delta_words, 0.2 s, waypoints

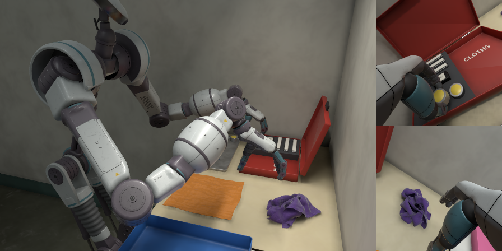R 258 594 1019, 0 100 0, 94 0 -33, 119, tips 21 -14 152, 30 130 154, 6 130 155. L 360 717 1613, 3 100 -2, -95 4 32, 34, tips 21 -32 153, 30 -87 154, 6 -85 154. Base. Camera 802, 0 38 92, 100 0 0

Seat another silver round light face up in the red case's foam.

R up 1 L right 18 down 15 away 17 tipaway 0 close 15t501483496i499511497m501506498 B500500500
